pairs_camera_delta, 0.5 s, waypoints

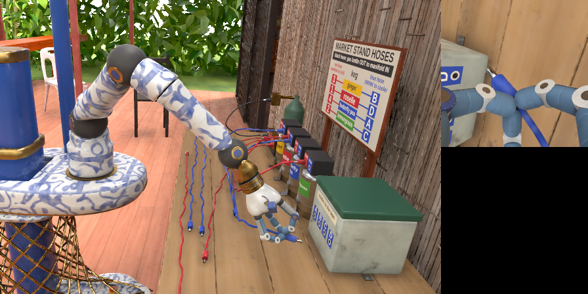R 163 227 848, 53 84 12, -80 44 41, 3, tips 0 -8 128, 10 4 132, -10 3 132. Base. Camera 606, 7 -93 -36

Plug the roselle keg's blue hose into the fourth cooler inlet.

position x=+51 y=+9 z=+16 rotation rx=+2.0 ry=-17.9 rz=-7.4 grip=-3 thumb thumb_x=+0 thumb_y=+3 thumb_z=+0 index index_x=-13 index_y=-5 index_z=-9 middle middle_x=+11 middle_y=-4 middle_z=-8 | base forward=+0 left=+0 turn_left=+0.0
